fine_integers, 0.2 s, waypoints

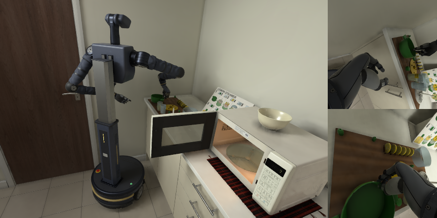R 473 -270 69, -9 28 -96, 8 -95 -29, 0, tips 14 41 124, 24 51 125, 6 53 125, -10 43 56, -22 42 51. L 240 8 61, -1 -98 -18, -84 -9 53, 10, tips 15 -30 124, 15 -64 125, 6 -44 74, -10 -40 66, -22 -39 59. Base. Camera -1109 -837 701, 86 30 -41, 36 -93 6
47285,-27049,6899,-28454,-1396,1077,0,1424,4077,12422,2399,5097,12495,624,5308,12452,-1036,4277,5626,-2191,4174,5112,24023,830,6136,15842,-8785,7109,957,1498,-2951,12426,1530,-6425,12542,582,-4392,7400,-988,-3997,6599,-2169,-3920,5932,0,0,0

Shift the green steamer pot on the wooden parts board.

47295,-27029,6393,-28414,-1350,1030,0,2331,7777,10322,1878,3372,11592,497,3769,11571,-1062,4275,5593,-2151,4170,5109,24001,829,6142,15839,-8785,7111,959,1481,-2880,12503,1506,-6421,12462,568,-4382,7398,-997,-3998,6526,-2130,-3845,5933,-1,0,0
